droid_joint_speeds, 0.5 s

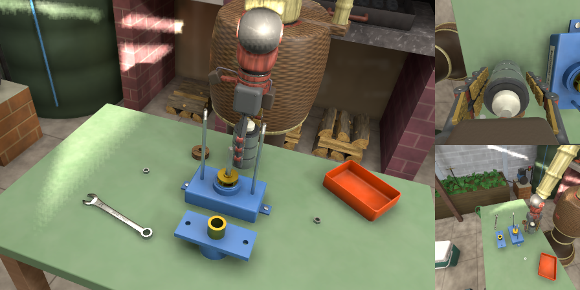R joints -14 14 45 99 0 22 -83, 477 116 38, -1 0 -100, 99 12 -1, 73. Torso joints 258. Camera 1091 317 547, -72 -31 -62, -44 89 6

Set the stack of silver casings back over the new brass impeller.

[0.00, 0.01, 0.00, -0.01, 0.00, 0.00, 0.00, 0.65, 0.000]
